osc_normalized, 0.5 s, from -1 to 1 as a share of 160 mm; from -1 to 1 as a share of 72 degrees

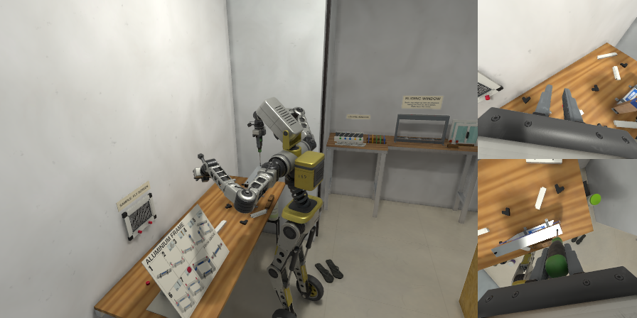R 391 -198 374, 0 0 -100, 13 -99 0, 28. L 413 376 360, 72 -26 -64, -48 -86 -19, 22. Base. Camera -650 1351 1061, 57 -72 -39, -80 -60 -6

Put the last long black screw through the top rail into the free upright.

[0.006, -0.004, -0.001, -0.002, 0.000, 0.798, 1.00, 0.000, 0.000, 0.000, 0.000, 0.000, 0.000, 0.61, 0.000, 0.000, 0.000]
